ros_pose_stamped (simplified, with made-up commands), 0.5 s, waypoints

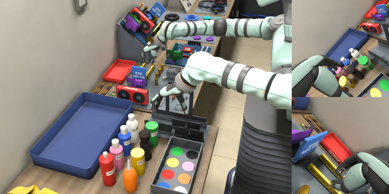R 685 -122 75, -1 0 -100, 100 0 -1, 17, tips 13 25 104, 18 54 105, 3 54 105. L 425 408 233, -6 0 -100, -100 -1 6, 81, tips 13 10 103, 18 -89 104, 3 -90 105. Base. Camera 215 1151 841, 30 -76 -58, -94 -34 -4
right_pose: {position: {x: 0.6854, y: -0.1223, z: 0.0747}, orientation: {x: -0.708, y: -0.706, z: 0.003, w: 0.001}}
right_gripper: {position: 0.0166}
right_thumb: {thumb_x: 0.0125, thumb_y: 0.0247, thumb_z: 0.1043}
right_index: {index_x: 0.0179, index_y: 0.0538, index_z: 0.1051}
right_middle: {middle_x: 0.0032, middle_y: 0.0539, middle_z: 0.1048}
left_pose: {position: {x: 0.4247, y: 0.4082, z: 0.2331}, orientation: {x: 0.709, y: -0.705, z: -0.020, w: 0.022}}
left_gripper: {position: 0.0806}
left_thumb: {thumb_x: 0.0127, thumb_y: 0.0103, thumb_z: 0.1033}
left_index: {index_x: 0.0178, index_y: -0.0890, index_z: 0.1043}
left_middle: {middle_x: 0.0034, middle_y: -0.0895, middle_z: 0.1053}
base: {forward: 0.0000, left: 0.0000, turn_left: 0.000}

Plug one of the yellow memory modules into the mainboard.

right_pose: {position: {x: 0.6855, y: -0.1234, z: 0.0368}, orientation: {x: -0.708, y: -0.707, z: -0.002, w: 0.001}}
right_gripper: {position: 0.0165}
right_thumb: {thumb_x: 0.0122, thumb_y: 0.0250, thumb_z: 0.1044}
right_index: {index_x: 0.0179, index_y: 0.0529, index_z: 0.1052}
right_middle: {middle_x: 0.0033, middle_y: 0.0530, middle_z: 0.1047}
left_pose: {position: {x: 0.4246, y: 0.4077, z: 0.2334}, orientation: {x: 0.709, y: -0.705, z: -0.021, w: 0.021}}
base: {forward: 0.0001, left: -0.0001, turn_left: 0.000}
